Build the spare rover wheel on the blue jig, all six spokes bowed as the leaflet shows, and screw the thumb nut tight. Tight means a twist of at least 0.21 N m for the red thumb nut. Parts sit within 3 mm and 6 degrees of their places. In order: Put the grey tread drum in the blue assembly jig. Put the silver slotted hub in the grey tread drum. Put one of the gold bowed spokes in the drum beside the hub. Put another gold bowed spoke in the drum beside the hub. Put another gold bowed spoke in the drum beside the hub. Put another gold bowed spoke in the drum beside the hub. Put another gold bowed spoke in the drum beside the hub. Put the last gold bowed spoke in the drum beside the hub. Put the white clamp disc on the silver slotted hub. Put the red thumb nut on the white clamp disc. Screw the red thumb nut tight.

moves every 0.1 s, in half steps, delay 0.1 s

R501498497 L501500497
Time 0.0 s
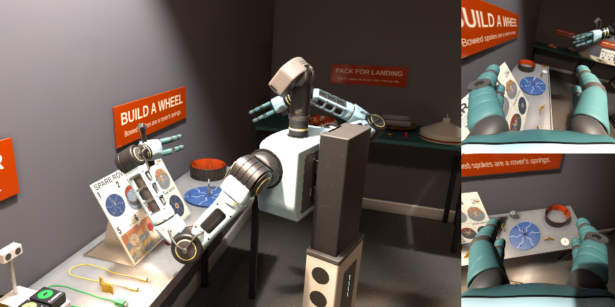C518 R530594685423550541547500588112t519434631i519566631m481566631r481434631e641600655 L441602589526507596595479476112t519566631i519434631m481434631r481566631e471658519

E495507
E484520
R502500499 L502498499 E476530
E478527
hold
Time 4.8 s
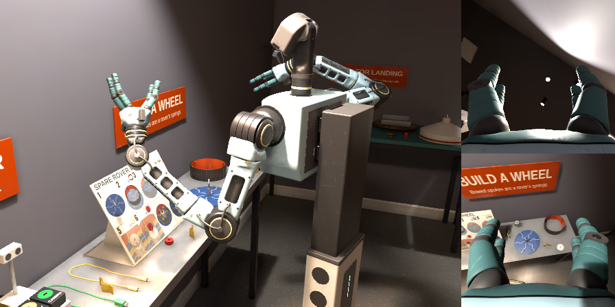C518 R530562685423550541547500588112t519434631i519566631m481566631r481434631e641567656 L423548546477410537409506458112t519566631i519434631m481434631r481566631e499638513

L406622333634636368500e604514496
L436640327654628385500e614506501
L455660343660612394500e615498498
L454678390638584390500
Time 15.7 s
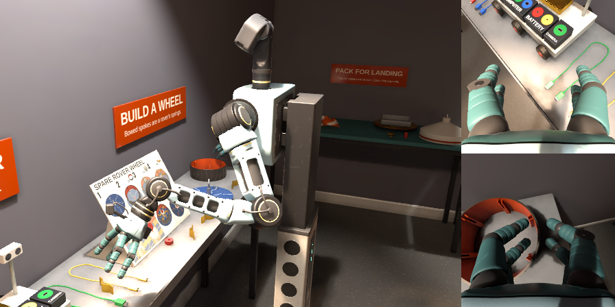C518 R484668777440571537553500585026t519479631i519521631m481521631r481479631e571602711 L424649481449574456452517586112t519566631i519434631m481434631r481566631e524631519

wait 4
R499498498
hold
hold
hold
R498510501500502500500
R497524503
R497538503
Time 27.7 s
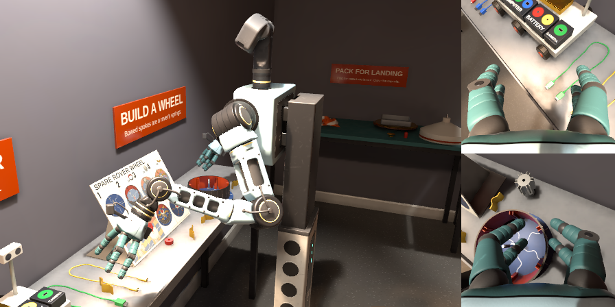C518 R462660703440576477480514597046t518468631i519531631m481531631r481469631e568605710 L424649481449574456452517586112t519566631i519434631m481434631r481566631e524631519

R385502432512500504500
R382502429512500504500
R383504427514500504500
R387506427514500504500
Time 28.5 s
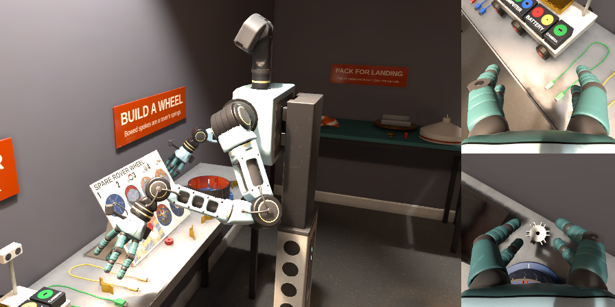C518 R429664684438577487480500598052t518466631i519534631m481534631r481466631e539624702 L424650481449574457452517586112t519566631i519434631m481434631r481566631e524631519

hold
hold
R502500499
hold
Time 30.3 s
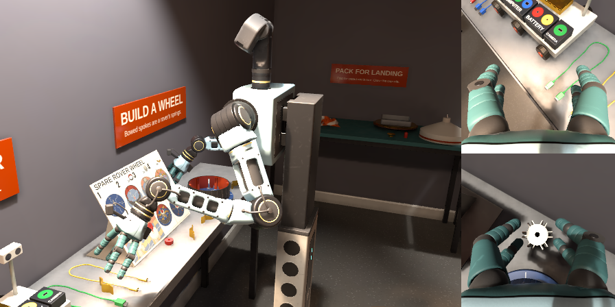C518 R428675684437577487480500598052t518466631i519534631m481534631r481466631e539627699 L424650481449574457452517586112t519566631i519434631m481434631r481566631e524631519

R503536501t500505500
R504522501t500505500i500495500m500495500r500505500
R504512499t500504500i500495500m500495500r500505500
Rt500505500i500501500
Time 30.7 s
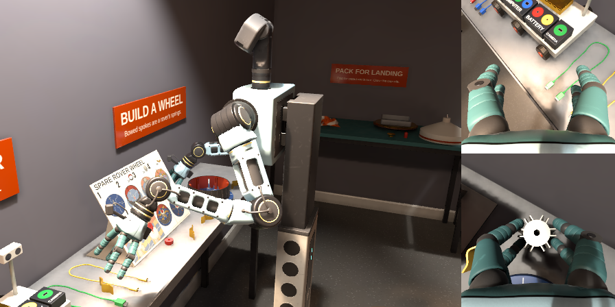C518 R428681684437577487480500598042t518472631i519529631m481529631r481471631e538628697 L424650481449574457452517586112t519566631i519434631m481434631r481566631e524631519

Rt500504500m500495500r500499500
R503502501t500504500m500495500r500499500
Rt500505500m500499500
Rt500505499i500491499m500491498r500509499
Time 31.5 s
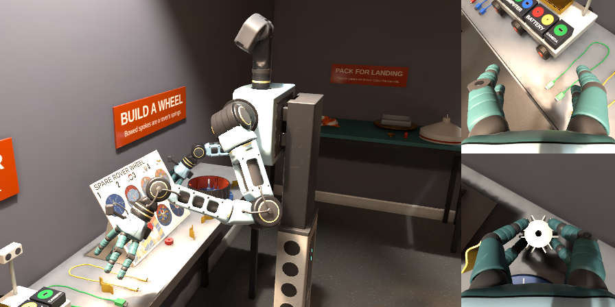C518 R428681684437577487480500598026t519480630i519522629m481527631r481474631e538628697 L424650481449574457452517586112t519566631i519434631m481434631r481566631e524631519

R503498501
R503484501
R501466502498500501500
R500444500t500521491i500469485m500460480r500538482
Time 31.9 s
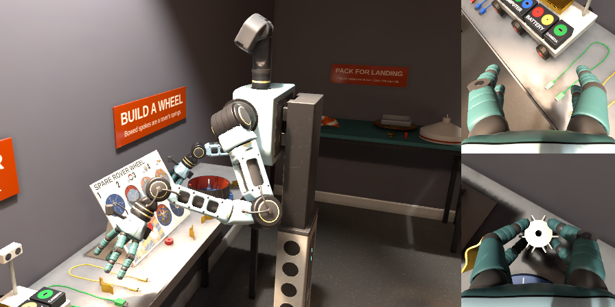C518 R429681684437577487480500598025t519480629i519521629m481527631r481474631e539628697 L424650481449574457452517586112t519566631i519434631m481434631r481566631e524631519

R502434499t500516494i500477490m500468486r500530487
R502432499t500517493i500475489m500466485r500532486
R502440499t500520492i500471487m500462482r500536483
R500460500t500522490i500467484m500459479r500539480
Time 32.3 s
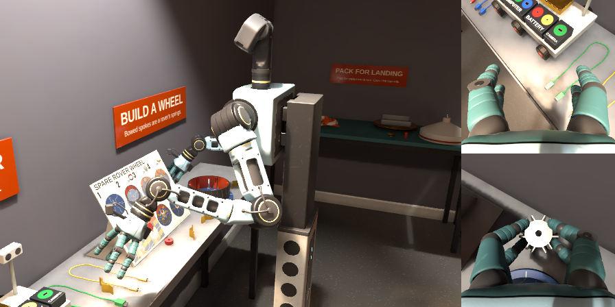C518 R429671684437577487480500598026t519480629i519522629m481527631r481474631e539627699 L424649481449574457452517586112t519566631i519434631m481434631r481566631e524631519

Rt500524489i500466482m500457477r500541478
hold
Rt500523489
hold
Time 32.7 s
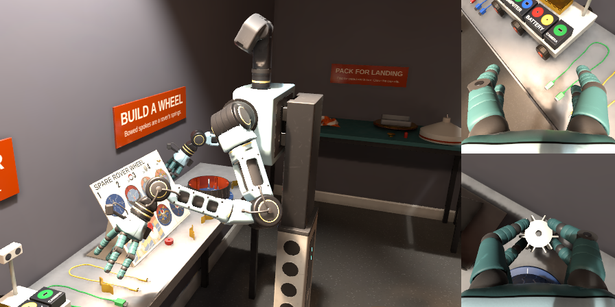C518 R428667684437577487480501598025t519480629i519521629m481527631r481474631e539626700 L424649481449574457452517586112t519566631i519434631m481434631r481566631e524631519

hold
R504482499
R506462500
R517434500502496499500
R536420500502490499500
R569434503501480497500
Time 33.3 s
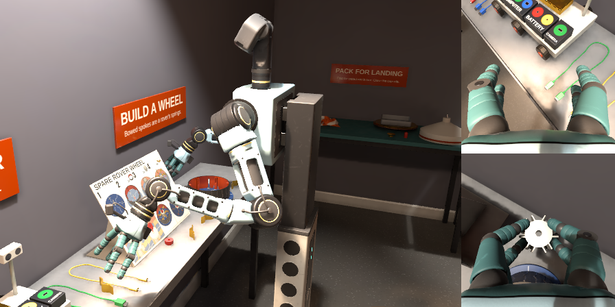C518 R429662684437577487479500598025t519481629i519521629m481527631r481474631e539625702 L424650481449574457452517586112t519566631i519434631m481434631r481566631e524631519

R599460505501470497500e579430555
R619484507502464495500
R625494507501460497500
R627498506499460498500
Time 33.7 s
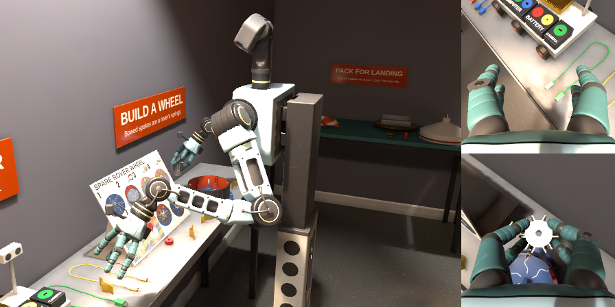C518 R443653685441578479466499594025t519481629i519521629m481527631r481474631e551614710 L424650481449574457452517586112t519566631i519434631m481434631r481566631e524631519

R625498505499460498500e593388524
R621498502499460498500e594432490
R613500502498464501500e592478459
R586510504498472501500
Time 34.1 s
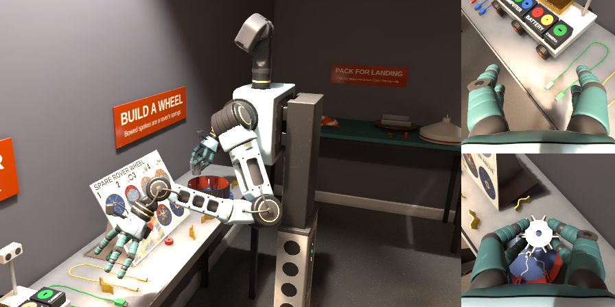C518 R464653686447578466445499584025t519481629i519521629m481527631r481474631e568597715 L424649481449574457452517586112t519566631i519434631m481434631r481566631e524631519

R556520503
R526520501500492500500
hold
hold
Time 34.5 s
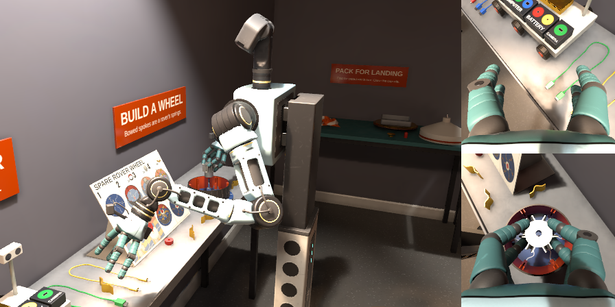C518 R476655686451577459435499576025t519481629i519521629m481527631r481474631e578597709 L424649481449574457452517586112t519566631i519434631m481434631r481566631e524631519

hold
hold
hold
hold
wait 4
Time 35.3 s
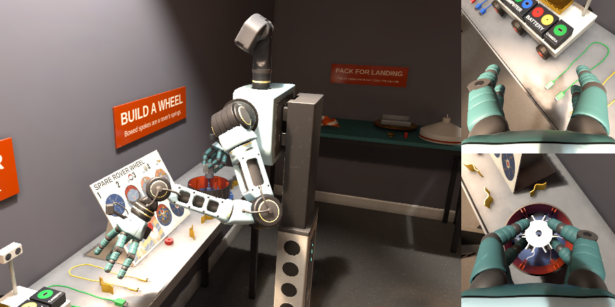C518 R476656686452577459435499576025t519481629i519521629m481527631r481474631e578597708 L424649481449574456452517586112t519566631i519434631m481434631r481566631e524631519

hold
R499498498
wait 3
R499504498
R499510498
R499522498
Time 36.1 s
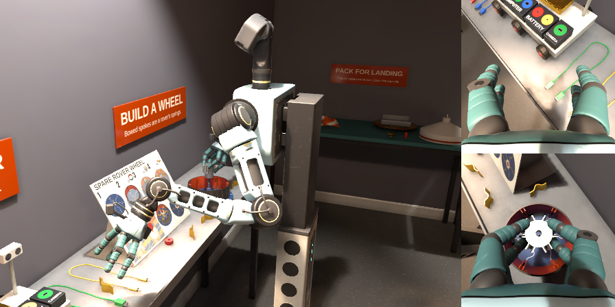C518 R476656686452577459435499576025t519481629i519521629m481527631r481474631e577597709 L424649481449574456452517586112t519566631i519434631m481434631r481566631e524631519

R500530500
R500538500
R500540500
R502538499
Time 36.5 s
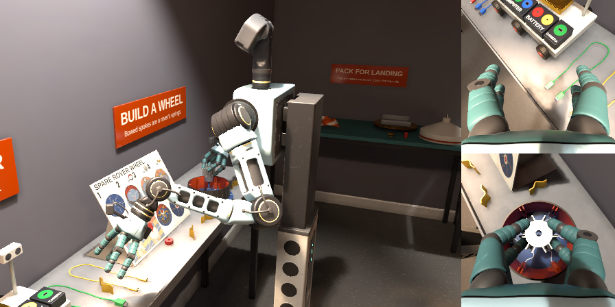C518 R476661686452577459435500576025t519481629i519521629m481527631r481474631e576598709 L424649481449574457452517586112t519566631i519434631m481434631r481566631e524631519

R502528499
R502516499
R502506499
hold
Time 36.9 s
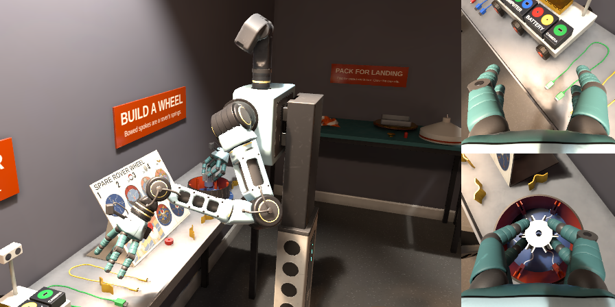C518 R476666686452577459435500576025t519481629i519521629m481527631r481474631e575600709 L424649481449574456452517586112t519566631i519434631m481434631r481566631e524631519

hold
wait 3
R500502500
R501506502
R501510502
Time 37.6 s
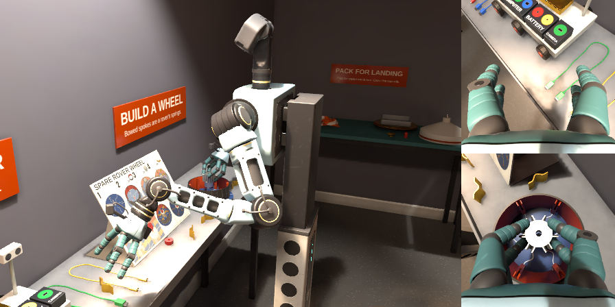C518 R476667686452577459435500576025t519481629i519521629m481527631r481474631e575600709 L424649481449574456452517586112t519566631i519434631m481434631r481566631e524631519

R503510501
R502510499
R502510499
R502514499
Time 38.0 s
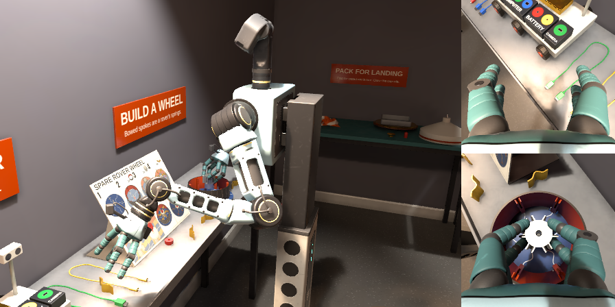C518 R476669686452577459435500576025t519481629i519521629m481527631r481474631e574600709 L424649481449574456452517586112t519566631i519434631m481434631r481566631e524631519

R502516499
R501520497
R501524497
R501526497
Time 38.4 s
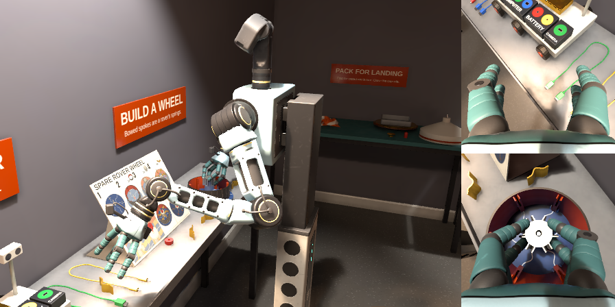C518 R476672686452577459435499576025t519481629i519521629m481527631r481474631e574602709 L424649481449574456452517586112t519566631i519434631m481434631r481566631e524631519

R501526497
R502522499
R502520499
R502516499
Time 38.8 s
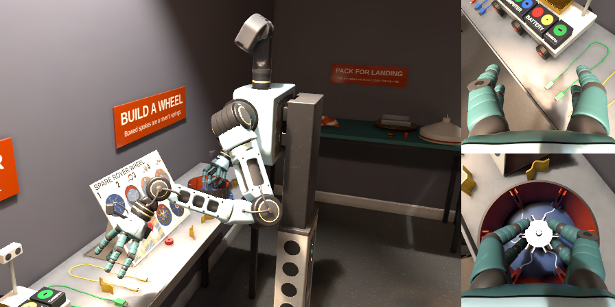C518 R476677686452577459435499576025t519481629i519521629m481527631r481474631e573605708 L424649481449574456452517586112t519566631i519434631m481434631r481566631e524631519

R502512499
hold
hold
hold
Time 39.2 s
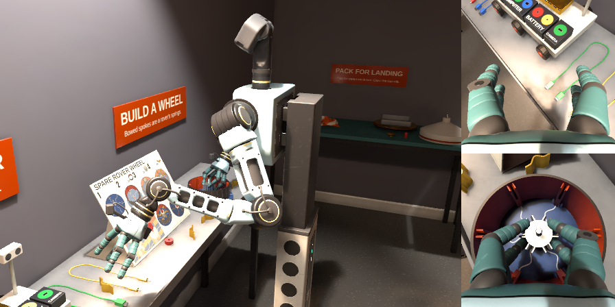C518 R476679686451577459435499576025t519481629i519521629m481527631r481474631e573606707 L424649481449574456452517586112t519566631i519434631m481434631r481566631e524631519

R499500498t500512496i500481493m500476492r500523492
Rt500499500i500499500m500499500r500499500
Rt500498500i500502500m500502500r500498500
Rt500496500i500504500m500505500r500495500
Rt500490501i500509500m500510500r500490500
Rt500487501i500511501m500510499r500489500
Rt500486501i500512501m500509499r500490500
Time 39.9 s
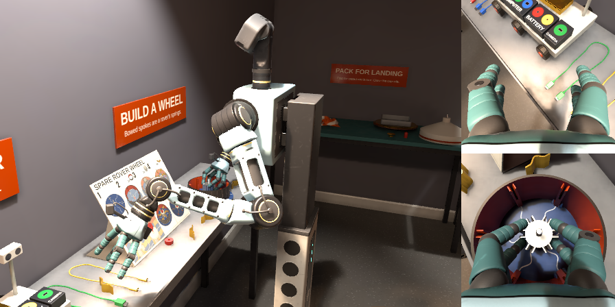C518 R476679686452577459435499576038t519473630i519527630m481532631r481468631e572606707 L424649481449574457452517586112t519566631i519434631m481434631r481566631e524631519

Rt500493501i500510501r500498500
Rt500499501i500503501m500499500r500502500
Ri500499500m500497500
Rt500502500i500497500m500496500
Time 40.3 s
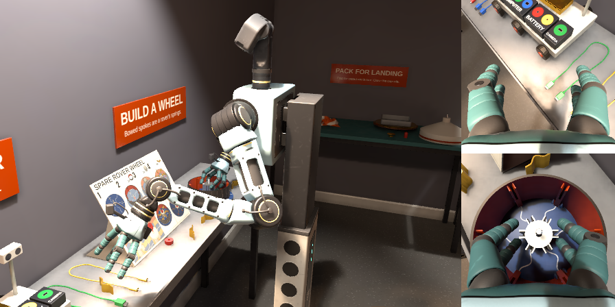C518 R476679686452577459435499576057t519464631i519537631m481537631r481464631e572606707 L424649481449574456452517586112t519566631i519434631m481434631r481566631e524631519

hold
R502490499
R502476499e502478512
R502452499e504464518
R500430500e509456518
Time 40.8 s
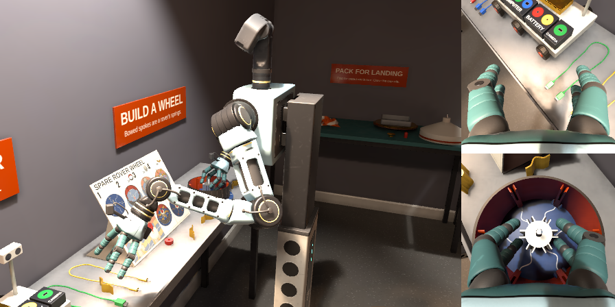C518 R476677686452577459435499576053t519466631i519535631m481534631r481465631e573603709 L424649481449574456452517586112t519566631i519434631m481434631r481566631e524631519

R497412499499500498500e512458515
R494406496498502494500
R485420488495506487500t500512500i500488500m500488500r500512500
R474448480491514475500
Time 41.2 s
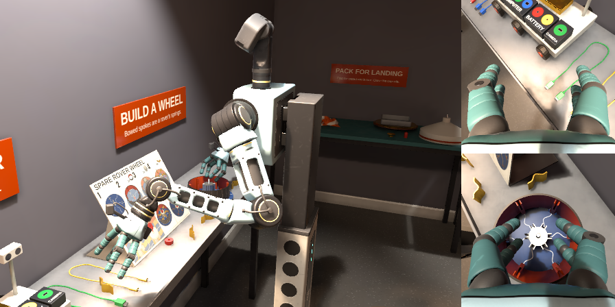C518 R476664686452578459435500576053t519466631i519534631m481534631r481465631e574597711 L424649481449574456452517586112t519566631i519434631m481434631r481566631e524631519

R462476475488520466500t500512500i500488500m500488500r500512500
R458494477489524462500t500503499i500496499m500496499r500504499e413494541
R457502479488526460500t500511497i500483495m500483495r500517495
R455504475488528460500t500504500i500495500m500496500r500505500
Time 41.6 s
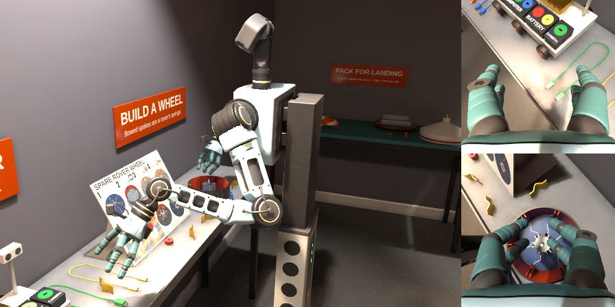C518 R469658682464584459447517583028t519478631i519522631m481522630r481478631e561595718 L424649481449574456452517586112t519566631i519434631m481434631r481566631e524631519

R456504471490528459500t500502501i500498501m500498501
R455504469492528458500t500506499i500491498m500492498r500509498
R453504470494528460500t500499501i500501501m500502501r500499501
R454504472496528459500i500503501r500497501
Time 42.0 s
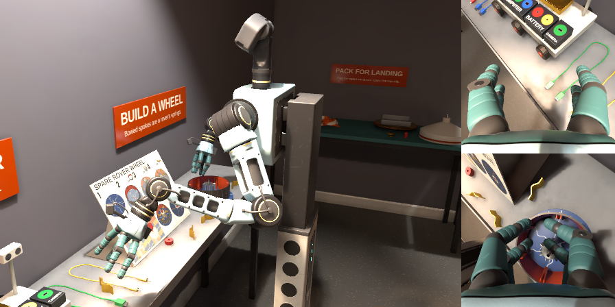C518 R463659678476588459465532588016t519484630i519515630m481516630r481485630e551606716 L424649481449574456452517586112t519566631i519434631m481434631r481566631e524631519

R454506472497528461500i500506502m500505502
R456504471499528460500
R456506471501528460500
R456504471501528460500
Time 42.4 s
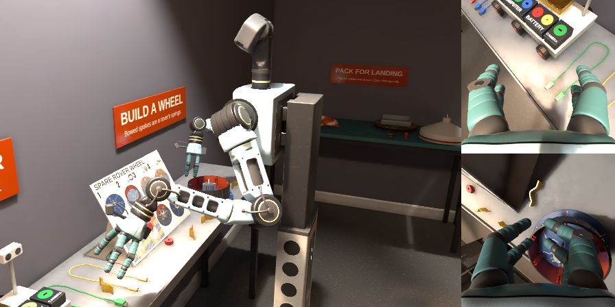C518 R455660673491591459488540591019t519482631i519517631m481517631r481483631e535615711 L424649481449574456452517586112t519566631i519434631m481434631r481566631e524631519

R456506471503528461500
R456508471503528461500
R462524469505524466500
R469550466504518475500
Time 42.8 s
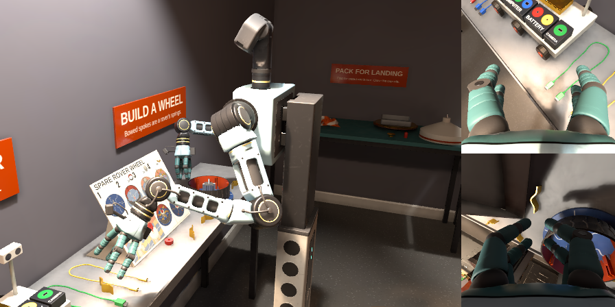C518 R447662668509591459516539591020t519482631i519518631m481518631r481482631e515619702 L424650481449574456452517586112t519566631i519434631m481434631r481566631e524631519

R480564467504512486500
R490562472
R496544482
R499524492
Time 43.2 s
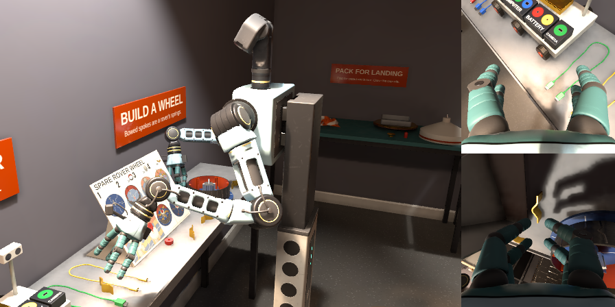C518 R443672663515590460526535590020t519482631i519518631m481518631r481482631e510621696 L424650481449574457452517586112t519566631i519434631m481434631r481566631e524631519

hold
hold
hold
hold
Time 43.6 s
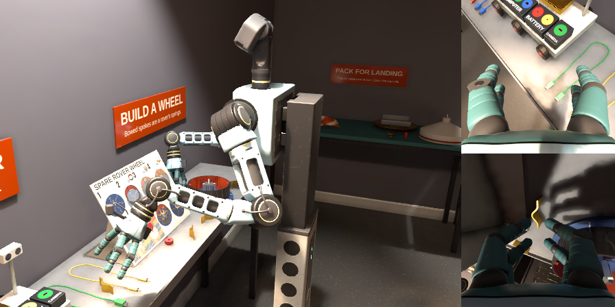C518 R443674662514591460526535590020t519482631i519518631m481518631r481482631e511621696 L424650481449574457452517586112t519566631i519434631m481434631r481566631e524631519

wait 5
R504498501
hold
hold
R503500501
hold
hold
R501514496
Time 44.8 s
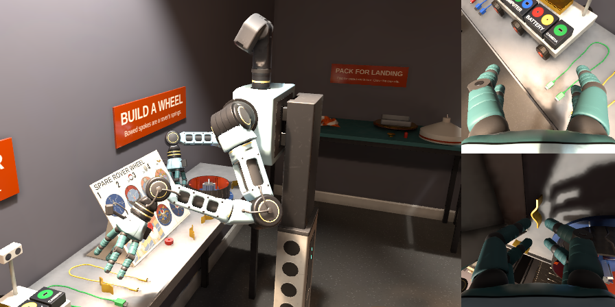C518 R443674662514591460526535590020t519482631i519518631m481518631r481482631e511621696 L424650481449574457452517586112t519566631i519434631m481434631r481566631e524631519

R499530490498500501500
R497550484
R495562480t500506500i500495500m500496500r500505500
R495558480
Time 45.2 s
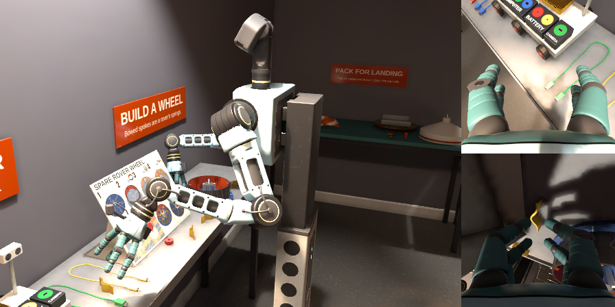C518 R443678661514590460526536590020t519482631i519518631m481518631r481482631e510622694 L424650481449574457452517586112t519566631i519434631m481434631r481566631e524631519

R496548482501500502500t500506500i500495500m500496500
R499528490i500495500m500496500r500505500
Rt500499500i500495500m500496500r500505500
Rt500499500i500495500m500496500r500505500
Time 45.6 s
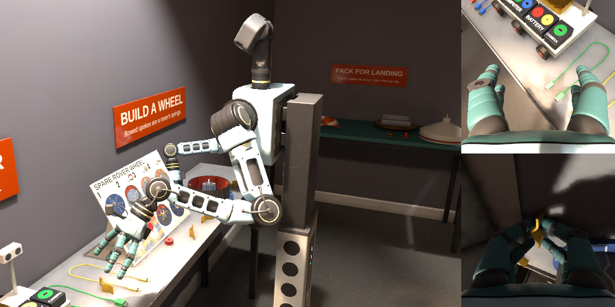C518 R442687658514590460526536590008t519489631i519513631m481513631r481487631e508624690 L424650481449574457452517586112t519566631i519434631m481434631r481566631e524631519

R502500499i500495500m500495500r500505500
Ri500495500m500498500r500500499
Rt500507497i500492496m500492496r500509496
Rt500517492i500478486m500477487r500524486
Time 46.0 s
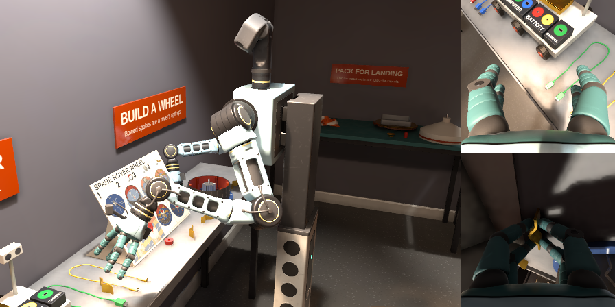C518 R442688658514590460526536590005t519487631i519508632m481510631r481490632e509624690 L424650481449574457452517586112t519566631i519434631m481434631r481566631e524631519

R503496501t500525485i500467475m500466476r500535475
R505484507t500520490i500472481m500471482r500529482
R507468513t499517492i500475484m500474484r500526484
R507452519i500475483
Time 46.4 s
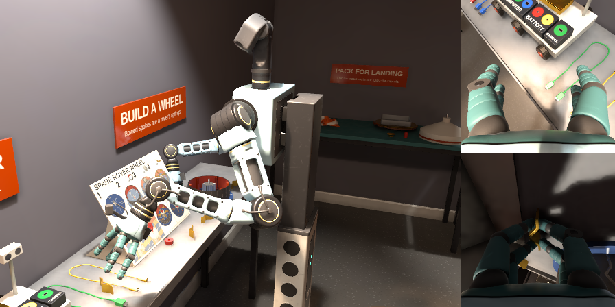C518 R442686658514591460526536590000t519491629i519506630m481508630r481493630e509624691 L424650481449574457452517586112t519566631i519434631m481434631r481566631e524631519

R508440523
R508440523t499519490i500471480m500470481r500529481
R507448521t499522488i500468476m500467477r500532477
R507466513t499524485i500466472m500465473r500535473
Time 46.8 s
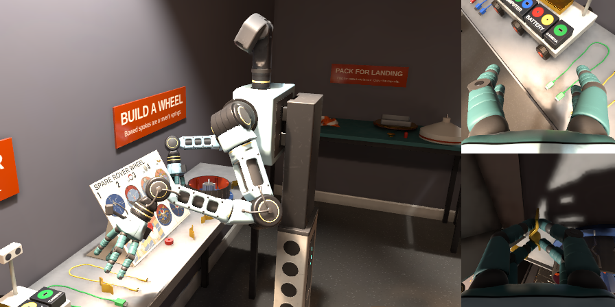C518 R443678661513591460526536590000t519491630i519506630m481508630r481493630e511623694 L424650481449574457452517586112t519566631i519434631m481434631r481566631e524631519

Rt499524486
Rt499519490i500471480m500471481r500529481
Rt499516492i500475483m500474484r500525484
hold
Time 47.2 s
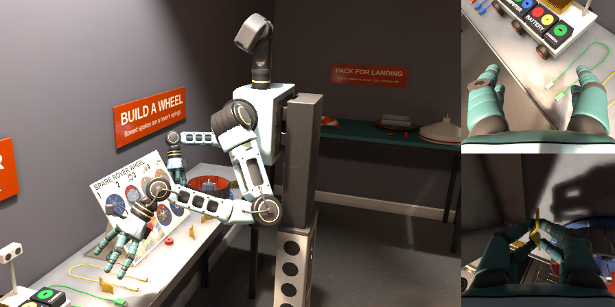C518 R443674663514590460526536590000t519491630i519506630m481508630r481493630e511622696 L424650481449574457452517586112t519566631i519434631m481434631r481566631e524631519

hold
R502484506
R505464513
R511436526503498501500e506478530
R522422537506492500500
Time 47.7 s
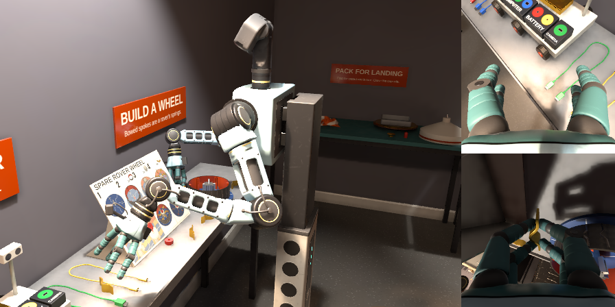C518 R443671664514591460526536590000t519491630i519506630m481508630r481493630e511621697 L424650481449574457452517586112t519566631i519434631m481434631r481566631e524631519

R533430546513484500500t499519490i500471480m500471481r500529481
R543452549521474499500t499521488i500468476m500467477r500532477e512468540
R548474547525470498500t499523486i500465472m500465473r500535473e513462542
R551490543526466495500e511458543
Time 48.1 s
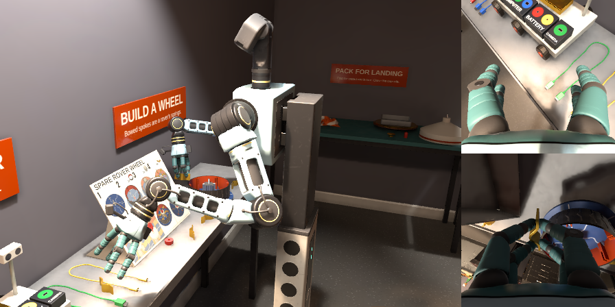C518 R449660671516594469516528595000t519491629i519506630m481508630r481493630e514617703 L424650481449574457452517586112t519566631i519434631m481434631r481566631e524630519

R551496542527466493500e511458538
R551500542527466493500r500534474e511466530
R547510538525468491500
R542522534521472493500
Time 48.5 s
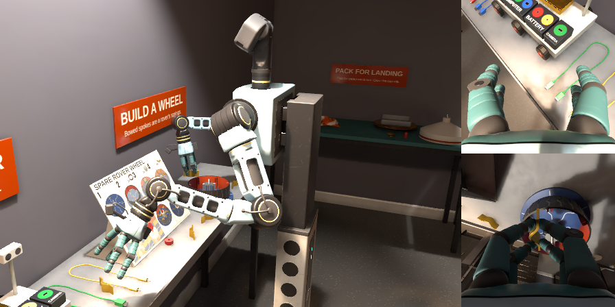C518 R458660680524597491495511599000t519491629i519506630m481508630r481493630e517609711 L424649481449574457452517586112t519566631i519434631m481434631r481566631e524630519

R529536522513480495500
R515540512t499518491i500471480m500471481r500529481
R506532504t499515493i500474483m500474484r500525484
hold
